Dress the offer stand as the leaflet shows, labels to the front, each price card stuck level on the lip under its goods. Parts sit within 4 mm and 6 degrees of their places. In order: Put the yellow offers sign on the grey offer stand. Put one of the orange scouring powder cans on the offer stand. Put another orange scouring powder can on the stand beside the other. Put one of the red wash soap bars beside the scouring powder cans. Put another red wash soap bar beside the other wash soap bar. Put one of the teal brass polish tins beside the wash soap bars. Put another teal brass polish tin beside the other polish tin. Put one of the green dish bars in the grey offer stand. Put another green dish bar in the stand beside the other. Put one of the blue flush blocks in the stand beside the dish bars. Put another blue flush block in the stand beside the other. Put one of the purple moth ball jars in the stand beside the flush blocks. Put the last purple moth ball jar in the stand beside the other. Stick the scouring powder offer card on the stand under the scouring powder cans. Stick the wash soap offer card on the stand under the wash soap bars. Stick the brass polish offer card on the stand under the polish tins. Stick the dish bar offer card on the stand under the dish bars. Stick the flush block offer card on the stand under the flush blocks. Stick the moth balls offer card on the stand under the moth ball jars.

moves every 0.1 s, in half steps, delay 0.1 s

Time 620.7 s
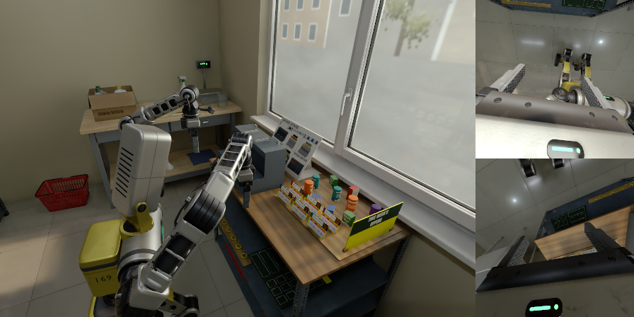C528 R503640437500600500473500596110e479600370 L454614491500600500527500404110e391594495

hold
R500496500 L500496500
R500488500e500488500 L500488500e500488500
R500474500e500472500 L500474500e498472501
R500462500e500460500 L500462500e498460501
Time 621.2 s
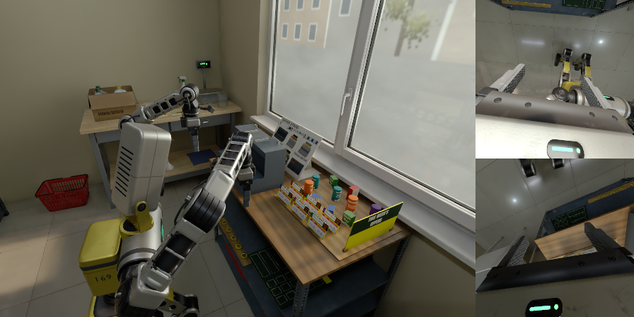C528 R503638437500600500473500596110e479599370 L454612491500600500527500404110e391593495

R500454500e498458501 L500454500e502456499
R500448500e497458504 L500448500e504456498
R500450500e499458503 L500450500e503456496
R500456500e500458500 L500456500e502458499
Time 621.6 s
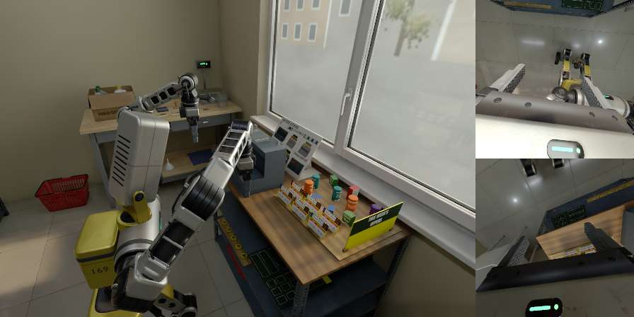C528 R503628437500600500473500596110e479590371 L454602491500600500527500404110e391584495

R500460500e500458500 L500460500e500458500
R500460500e500458500 L500460500e500460500
R500458500e500460500 L500460500e500458500
R500458500e500460500 L500458500e500458500
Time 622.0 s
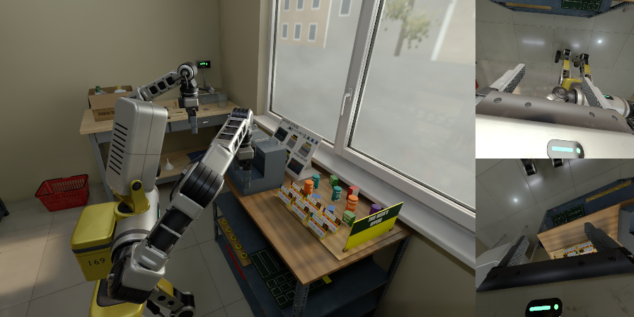C528 R503618437500600500473500596110e479581371 L454593491500600500527500404110e391575495

R500460500e500458500 L500460500e500460500
R500464500e502460499 L500462500e499460503
R500460500e500460500 L500460500e501460502
R500458500e500460500 L500460500e500458500
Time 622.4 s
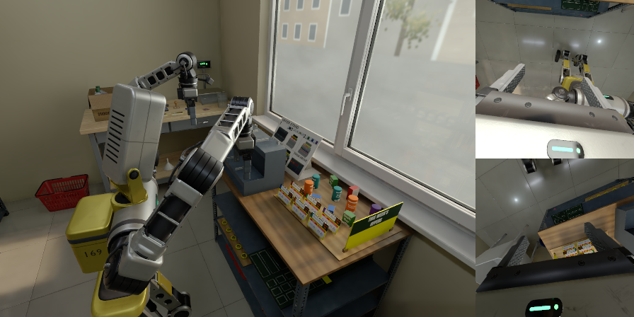C528 R503610437500600500473500596110e479572371 L454584491500600500527500404110e391566495

R500458500e500460500 L500460500e500460500
R500466500e502460499 L500464500e498462501
R500476500e503462496 L500476500e496466504
Re503478496 L500490500e496480504
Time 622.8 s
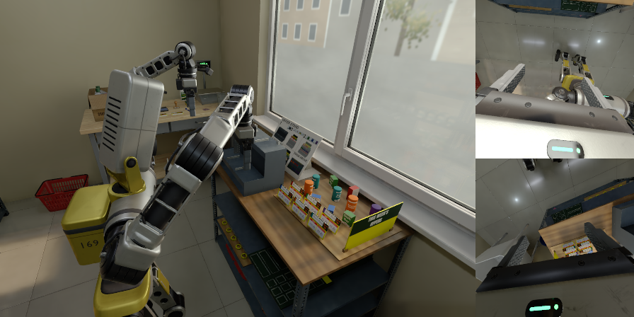C528 R503601437500600500473500596110e479563371 L454576491500600500527500404110e391557495

R500498500
hold
hold
hold
hold
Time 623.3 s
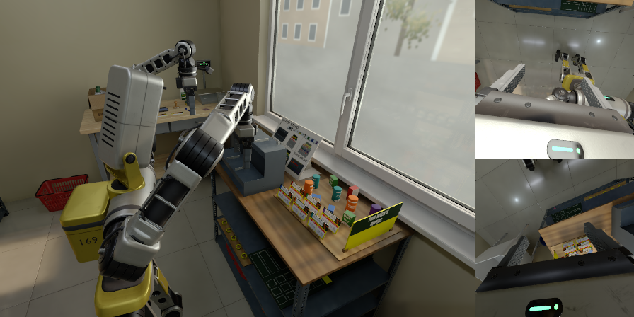C528 R503601437500600500473500596110e480560370 L454575491500600500527500404110e390555495

B501500502
B503500507
B505500514
B507500520
B509500526
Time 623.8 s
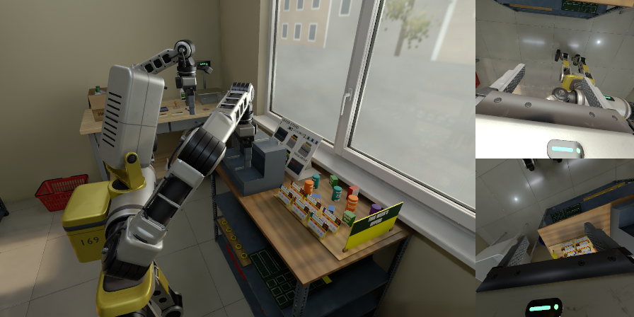C528 R503601439500600500471500596110e481560372 L453575492500600500529500404110e390555495

B511500532
R501500502 B514501538
B516501544
L499500503 B517501549
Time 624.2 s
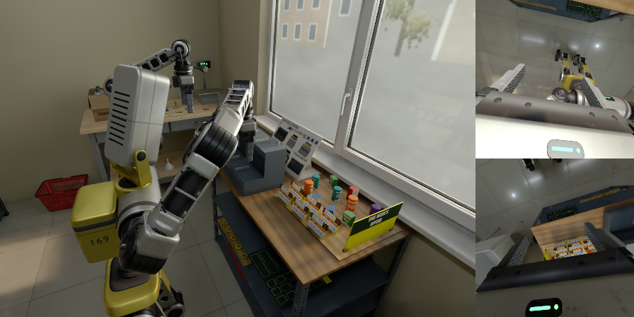C528 R503601449500600500462500593110e488560381 L449575497500600500538500407110e385555494

R498500501 B519501554
B521501558
B522501563
B524501567
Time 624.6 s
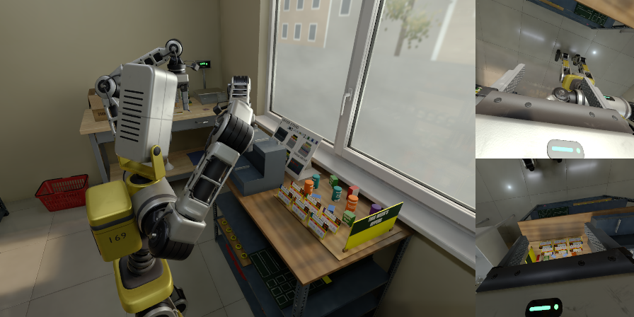C528 R502601467500600500448500585110e498560397 L440575506500600500552500415110e378555492

B525502571
B526502574
L498500501 B527502577
B529502579
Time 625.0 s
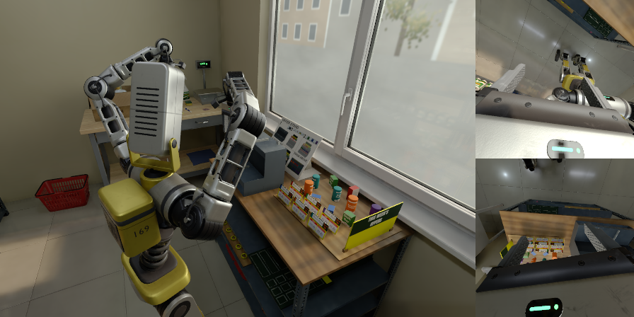C528 R496601490500600500431500572110e507560420 L427575514500600500569500428110e369555488

B529502581
R499500503 B529502583
R498500501 B530502584
B530502585
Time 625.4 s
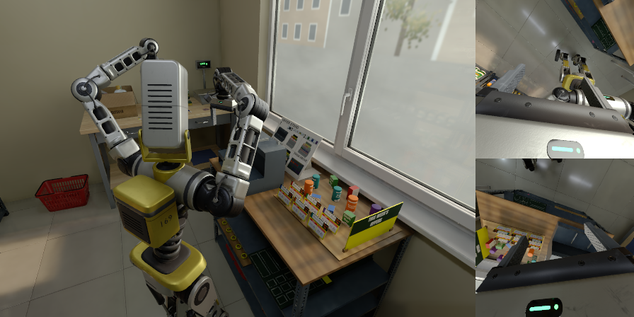C528 R483601513500600500415500553110e511560448 L411575520500600500585500447110e361555481

B530503585
B530503585
B530502584
B529502583
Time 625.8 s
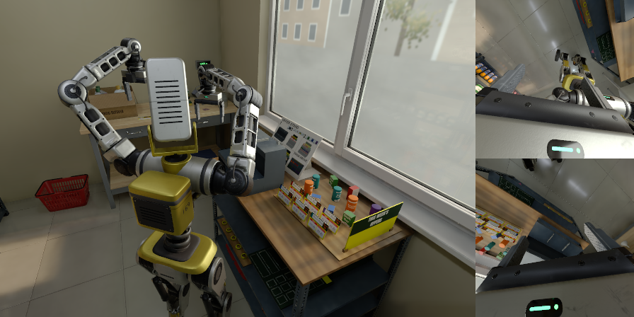C528 R464601534500600500404500530110e507560478 L392575522500600500595500470110e354555471

B529502581
B528502578
B527502576
B526502573
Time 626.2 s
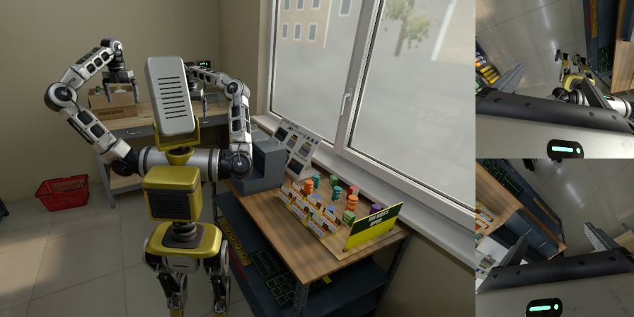C528 R441601548500600500400500505110e497560505 L375575519500600500600500495110e350555460

B525502570
B524501566
B522501562
B520501558
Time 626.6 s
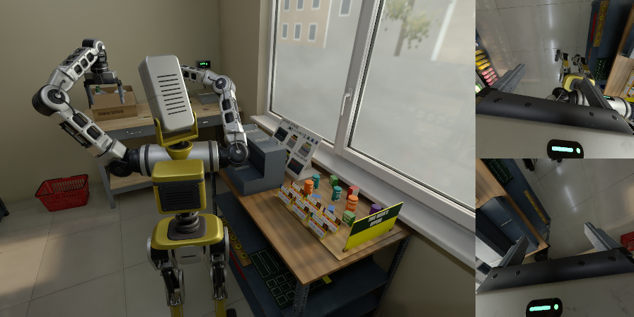C528 R419601556500600500401500484110e483560526 L360575513500600500599500516110e349555451

B518501553
L500500500 B517501548
B515501542
R503500501 B513500537
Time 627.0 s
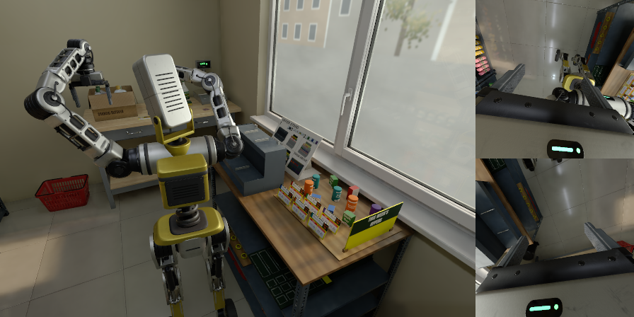C528 R401601558500600500405500468110e470560539 L350575507500600500595500532110e350555443

B511500531
B509500525
B507500519
B505500512
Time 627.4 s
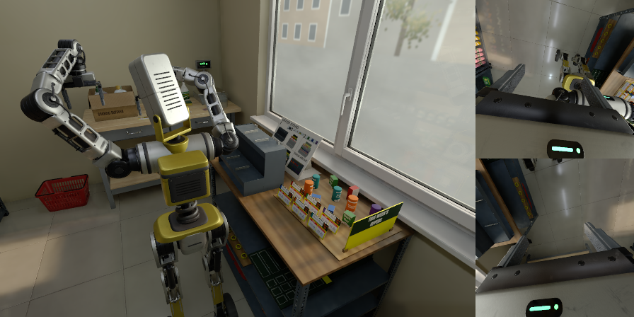C528 R391601559500600500409500459110e461560546 L345575502500600500591500541110e351555439

L501500502 B502500506
B499500502
B493500500
B487500500
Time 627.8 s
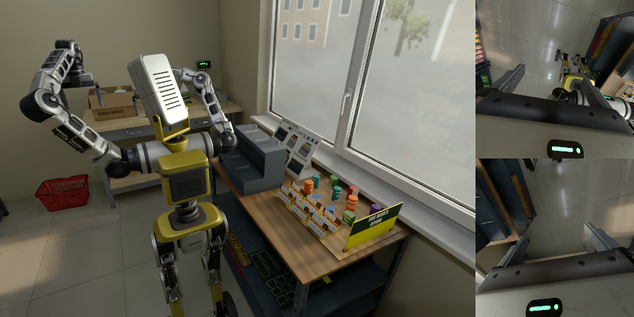C528 R389601559500600500410500457110e459560548 L344575501500600500590500543110e351555438

B480500500
L503498496 B474500500
B468500500
B463500500
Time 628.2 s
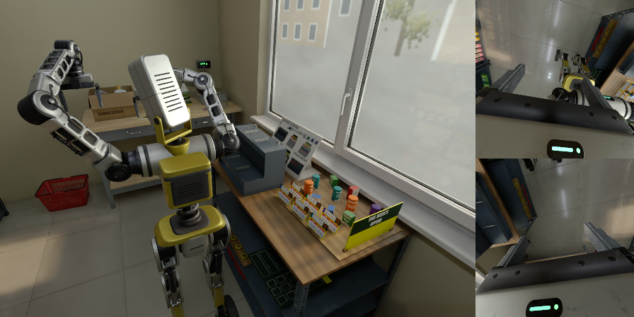C528 R392601551500600500410500457110e462560540 L348575494500600500590500543110e355555431

B457500500
B452500500
R502498499 B447500500
B443500500
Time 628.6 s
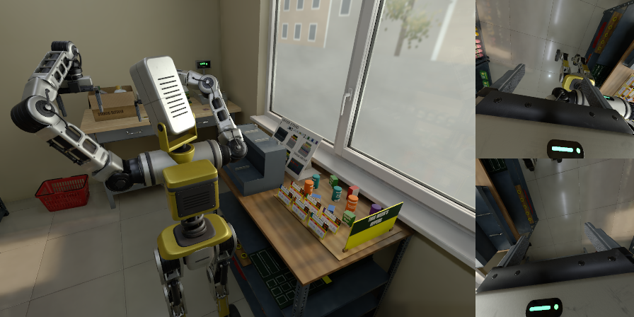C528 R400601535500600500410500457110e470560524 L356575478500600500590500543110e363555414

B439500500
B436500500
B433500500
B431500500
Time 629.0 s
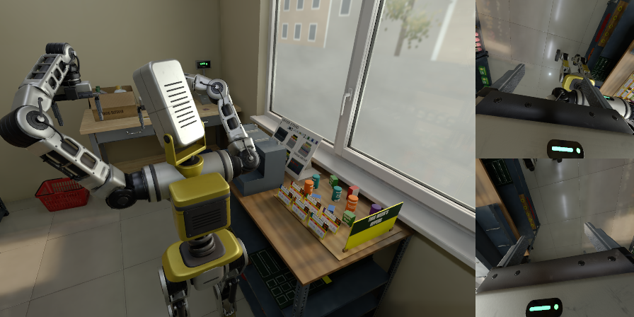C528 R412601511500600500410500457110e482560500 L367575454500600500590500543110e374555391

B429500500
B428500500
B427500500
B427500500
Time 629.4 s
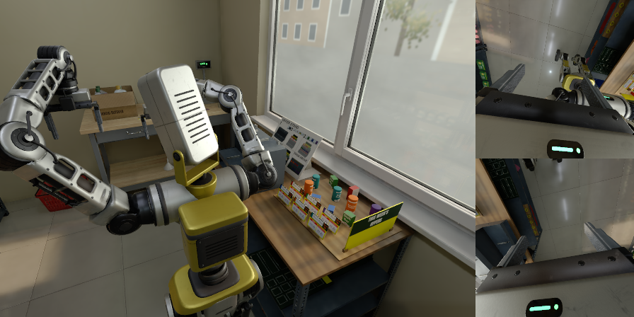C528 R425601483500600500410500457110e495560472 L381575426500600500590500543110e388555363

B427500500
B429500500
B431500499
B433500499
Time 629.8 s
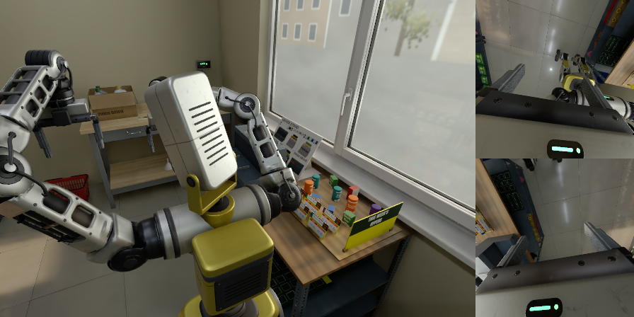C528 R439601455500600500410500457110e509560444 L394575397500600500590500543110e401555334

B436500500
B439500500
B443500500
B447500500
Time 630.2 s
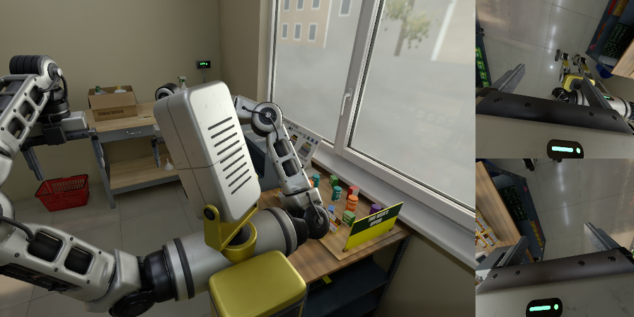C528 R451600429500600500410500457110e521560418 L407575372500600500590500543110e414555309

B452500500
B457500500
B463500500
B469500500
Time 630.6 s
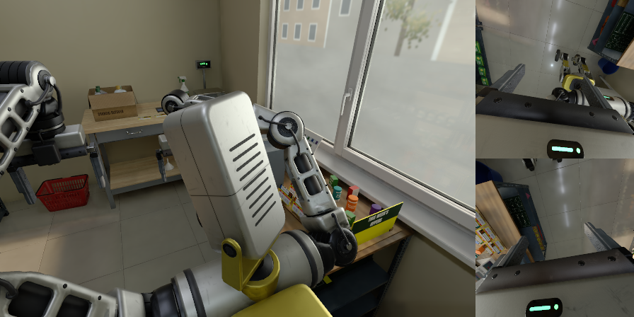C528 R461600410500600500410500457110e530560399 L416575352500600500590500543110e423555289

B475500500
B480500500
B487500500
B493500500
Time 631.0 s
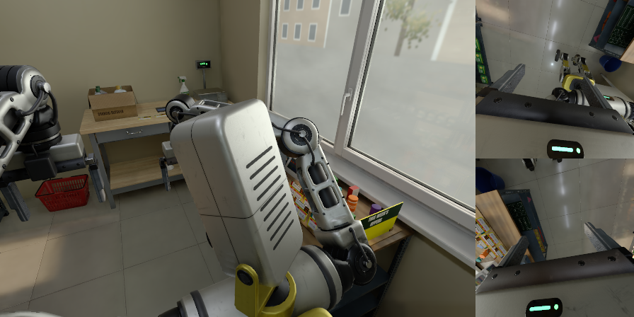C528 R466600399500600500410500457110e535560388 L421575342500600500590500543110e428555279

hold
hold
hold
hold
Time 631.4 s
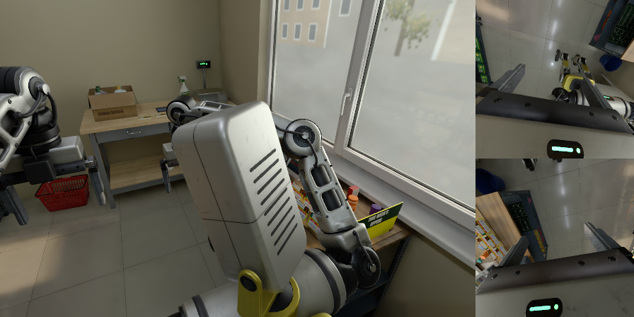C528 R466601398500600500410500457110e536560387 L422575341500600500590500543110e429555277

hold
hold
R501502502498502501500
R502502504496504502500
R504504504493506504500e509510518
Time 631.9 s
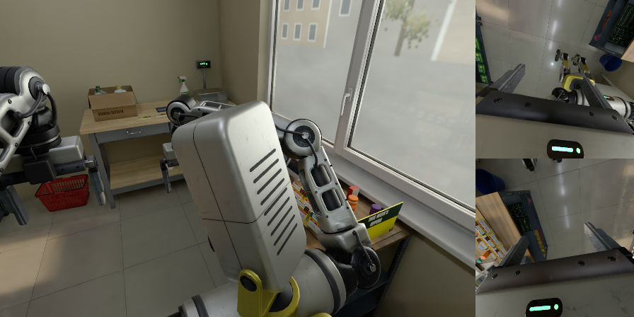C528 R466601398500600499410499457110e536560387 L422575341500600500590500543110e429555277

R505506506489510505500
R507508510486514507500e517518534
R508508512484516508500e520524541
R510510515481518507500e524528544
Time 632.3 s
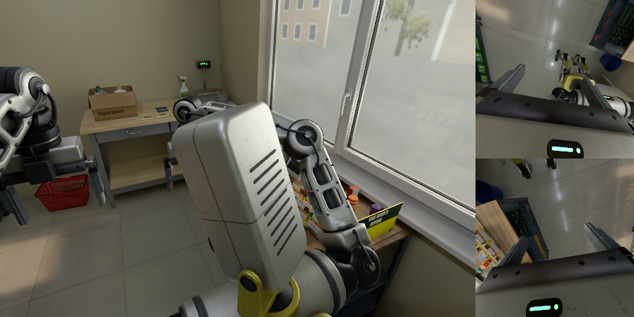C528 R467602399496600492407493464110e539563392 L422575340500600500590500543110e429555278

R513510518479522508500e528532544
R516512523476526510500e535540548
R520512528473530509500e539548552
R525514532470532508500e544554552
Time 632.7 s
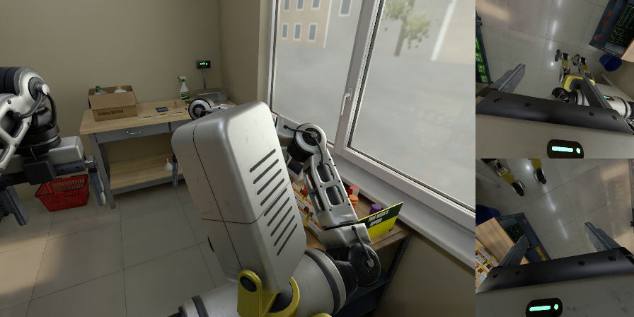C528 R470604403487597478403483482110e546570402 L422575340500600500590500543110e429555277

R531516536469536509500e552560550
R536518542468542507500e559568547
R543520550467546505500e563572542
R550524556464548504500e569578535
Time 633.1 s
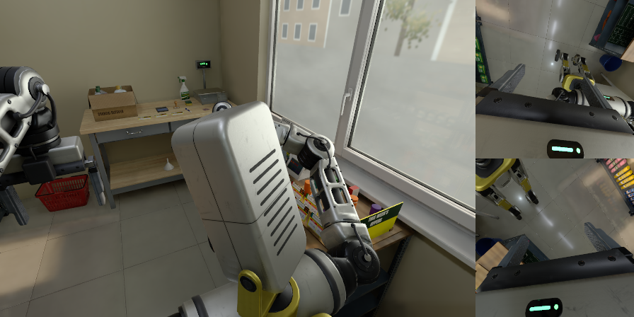C528 R477607411473588462404476514110e557583413 L422575340500600500590500543110e429555277

R559528560462552503500e576584527
R569532564462556501500e581582516
R580536567461560497500e585580505
R591540567462564494500e592578492
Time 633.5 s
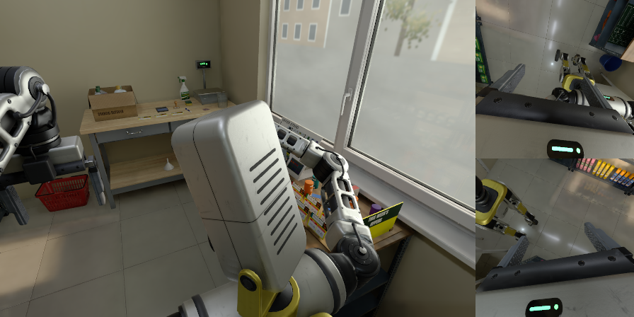C528 R489613425454576454419484556110e573601419 L422575341500600500590500543110e429555277

R602544566461568493500e595576480
R611546563462570490500e599566467
R622548558462572485500e595554453
R631544549464574482500e596540441
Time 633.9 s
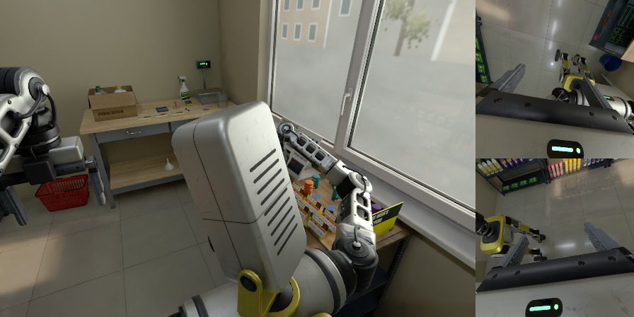C528 R511623439435566462457510590110e594617414 L422575341500600500590500543110e429555277

R638542539466576481500e593530432
R642534530469578477500e588510425
R644528520472578474500e579492421
R643518510472578471500e570474416
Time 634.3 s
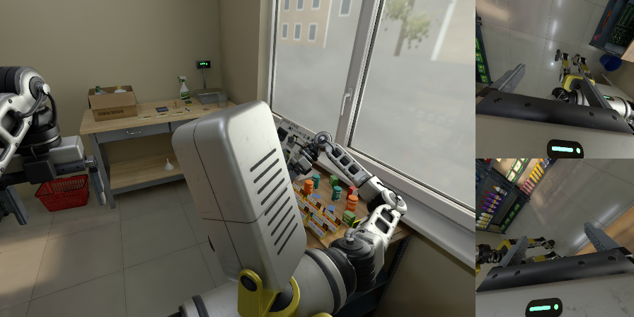C528 R541632448429568485515536592110e615623400 L422575341500600500590500543110e429554277

R637512502472580467500e559458420
R627510495474582461500e546450426
R613510489478582460500e532442433
R596508486481580461500e520438446
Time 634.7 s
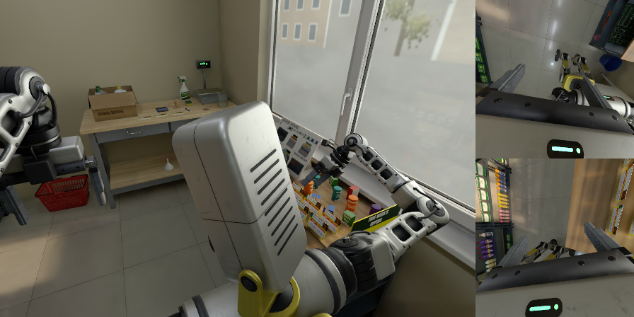C528 R571635449446584509572540556110e628615383 L422575340500600500590500543110e429554277

R582506486484576463500e511440454
R572506487489572465500e503444465
R565502488495568467500e497440470
R560500486498564470500e492442475
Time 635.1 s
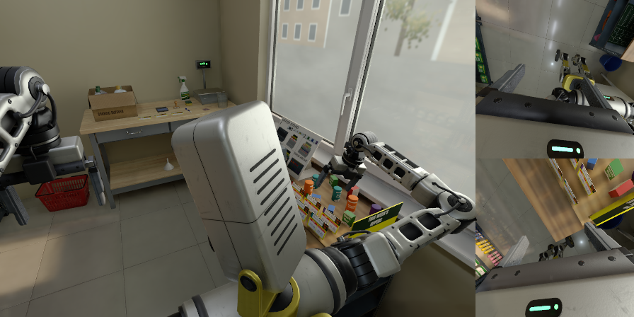C528 R590636446481596521598519501110e631602372 L422575341500600500590500543110e429554277

R554498487504562471500e489448478
R548496490508558471500e486450485
R542494490512552474500e483452488
R536490491513546476500e481454489
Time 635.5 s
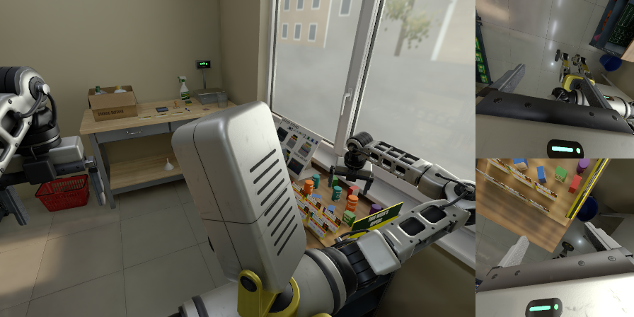C528 R602636444514596524590498456110e629590367 L422575340500600500590500543110e429554277

R531488491515542477500e480458492
R526486494517538480500e479460495
R522486496518534482500e480464496
R519486497518530482500e479468499
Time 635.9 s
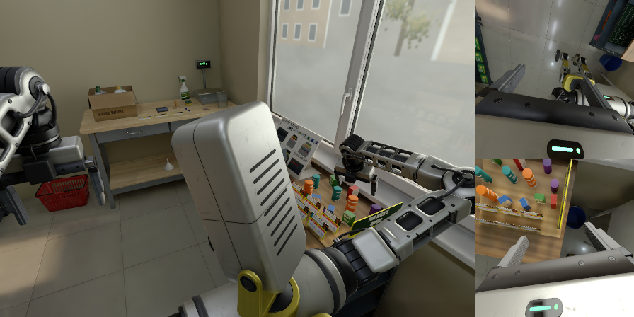C528 R609634442538589526570491429110e625580365 L422575340500600500590500543110e429554277

R514486497519524484500e479470499
R513486498518520487500e481472498
R510488497514518488500e482476500
R506490499513514491500e483482502
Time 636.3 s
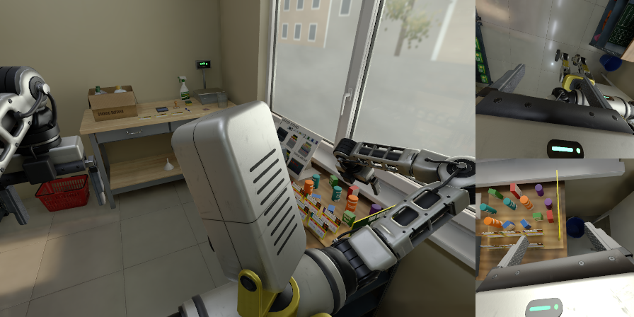C528 R613630441554579529554495416110e621574365 L422575341500600500590500543110e429554277

R504492500513512491500e487484502
R504494500510508493500e489486501
R503494501506506495500
R502496499505504497500
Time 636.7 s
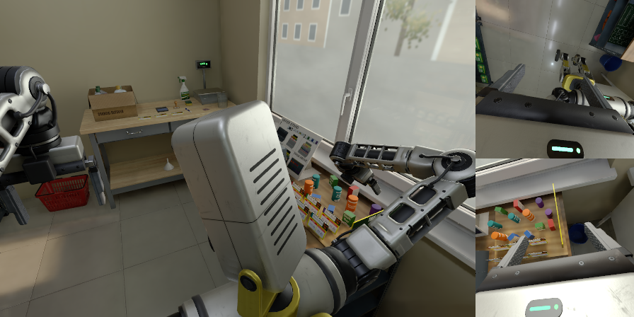C528 R614629441561573531546499411110e617570365 L422575341500600500590500543110e429554277

R500498500504502498500
R500498500502502499500
hold
R500500500
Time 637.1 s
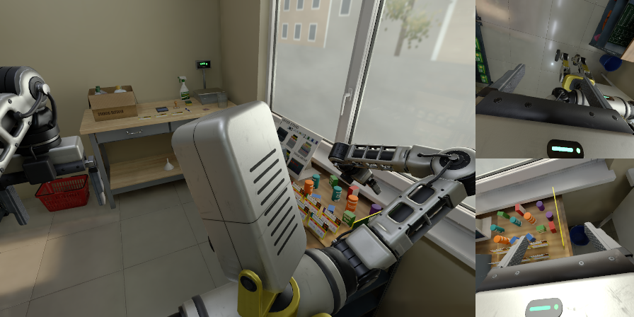C528 R614628441563571532544501410110e617569366 L422575340500600500590500543110e429554277

hold
R503502501500500500460
R509514505500500500460
R518532509500500500460
R535560516500500500460
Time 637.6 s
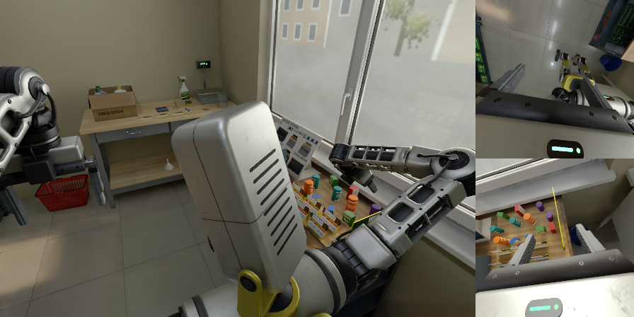C528 R615630442563571532544501410070e617570366 L422575340500600500590500543110e429554277

R553584525500500500460
R562600530
R564606531
R562604532e515550535
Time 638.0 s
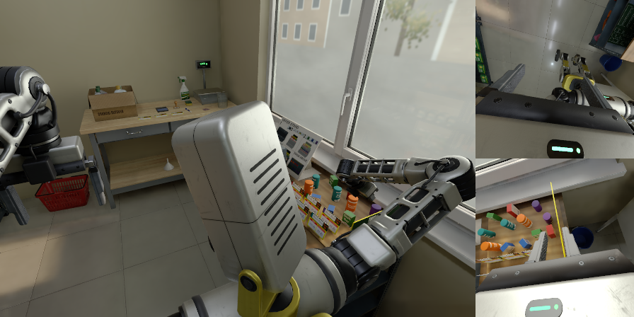C528 R627649447563571531543501410030e621577371 L422575341500600500590500543110e429554277

R559596529
R546572520
R529548513
R512522507
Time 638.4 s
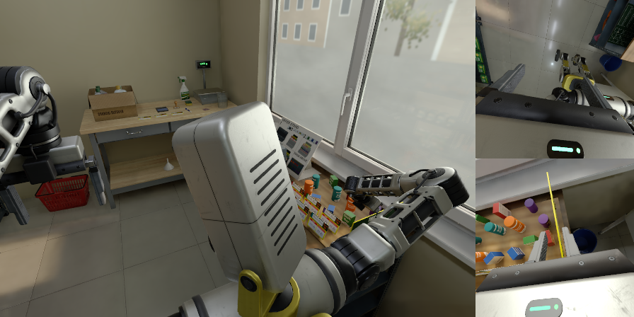C528 R638667453563571531543501410030e624588378 L422575341500600500590500543110e429555277

R504506503
hold
R500500500
hold
R508508503
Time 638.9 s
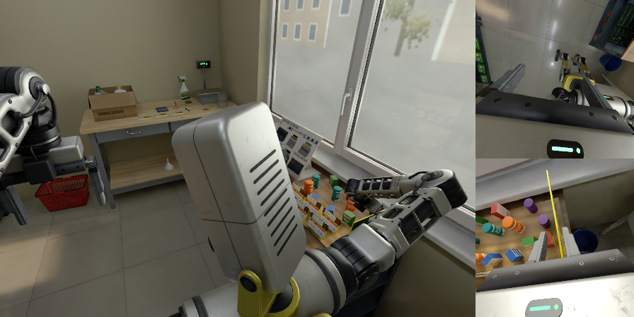C528 R639669453563571531544501410030e625591379 L422575340500600500590500543110e429555277

R518516505503500501500
R525526505
R529528510503500501500
R527528509
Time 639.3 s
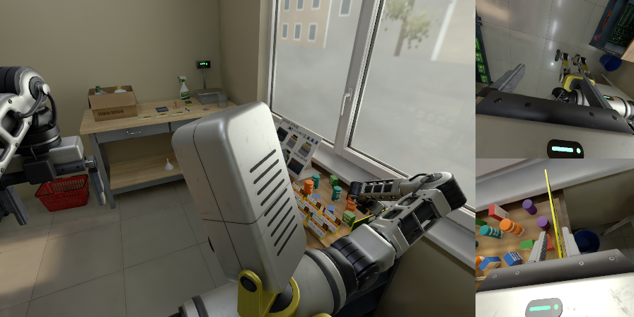C528 R643673454563571532543503410030e625593379 L422575340500600500590500543110e429555277

R521522507
R512512505
R504504503
hold
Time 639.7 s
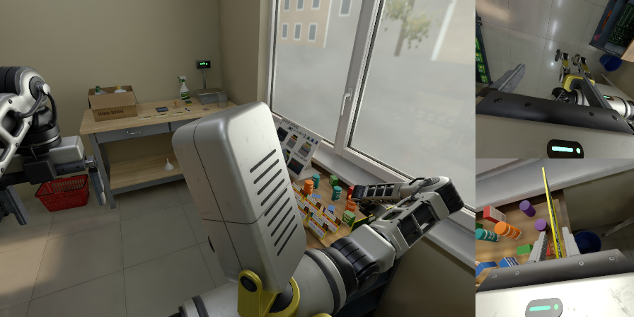C528 R647677456563571533543503410030e626597380 L422575341500600500590500543110e429555277

hold
hold
R500500500501500502470
hold
hold
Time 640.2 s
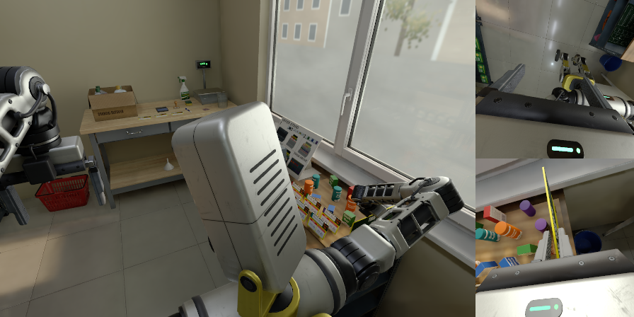C528 R647677456562571533543504410003e626597380 L422575341500600500590500543110e429555277

hold
R500496500
R500482500
R500460500
R500436500
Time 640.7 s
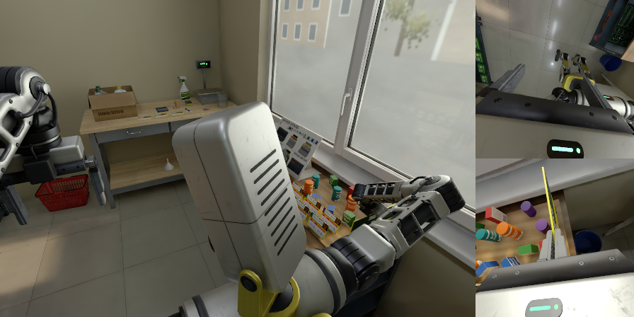C528 R647674456562571533544504410003e626595380 L422575341500600500590500543110e429555277

R500416500
R500392500
R500374500e480434465
R502362499
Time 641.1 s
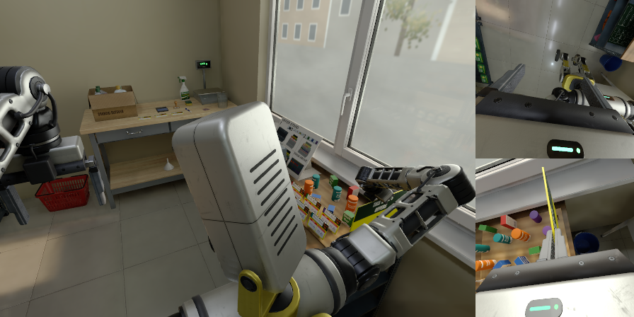C528 R647654456562571533544504410003e624585375 L422575341500600500590500543110e429555278

R502360499
R500362500
R499362503501498497500
R487366513501490497500
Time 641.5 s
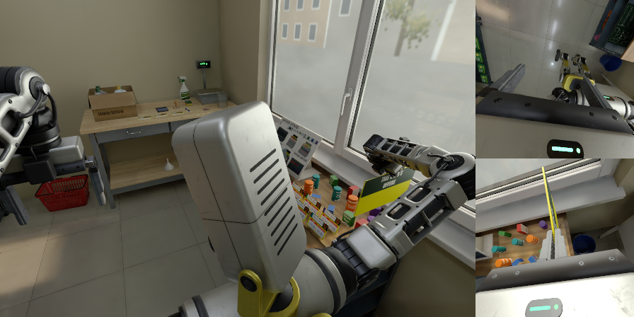C528 R647624456562571533544504410003e619573367 L422575341500600500590500543110e429554277

R469374531499476498500
R441408561499456498500
R414444587499436498500
R402476600498426496500
